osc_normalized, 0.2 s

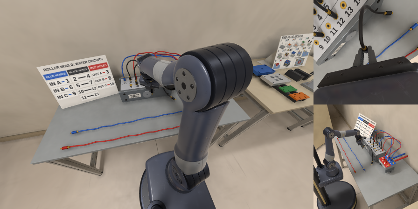R 504 69 969, 25 -13 -96, -45 -89 0, 15. Base. Head -11 50. Camera 16 139 1425, 62 -13 -77, -20 -98 0

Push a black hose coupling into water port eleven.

[0.119, 0.053, 0.016, -0.069, -0.156, 0.158, 1.00, 0.000, 0.000, 0.000, 0.000, 0.000]
